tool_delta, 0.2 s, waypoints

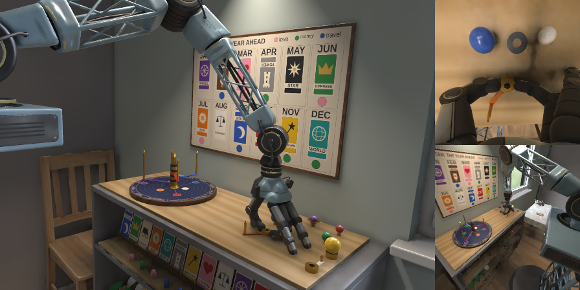R 166 405 892, 1 100 -1, 62 -1 -78, 22, tips 0 -24 157, 30 116 164, 0 21 159, -30 116 164. Camera 1301, 1 16 99, 100 -5 0

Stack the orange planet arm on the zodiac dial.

R500499487502500500485t500517492i500492506m500472484r500492505
